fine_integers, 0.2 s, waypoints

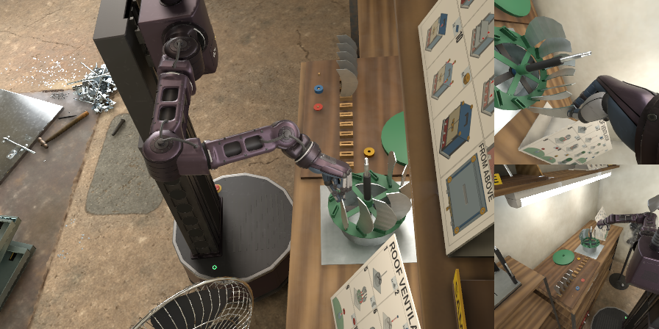R 413 -511 233, 8 -52 -85, 100 -1 9, 0, tips 13 32 105, 15 42 105, 6 38 54, -9 35 48, -18 35 44. Base. Camera 379 -1284 1356, -13 62 -77, 98 -2 -18
41276,-51070,23335,19100,18498,-4407,0,1269,3210,10495,1478,4158,10499,554,3779,5374,-880,3534,4846,-1830,3466,4358,0,0,0

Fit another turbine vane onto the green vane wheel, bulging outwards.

41922,-49595,22804,19081,18486,-4430,0,1441,4287,10157,1538,3650,10302,554,3781,5366,-894,3547,4838,-1793,3428,4383,-1,0,0
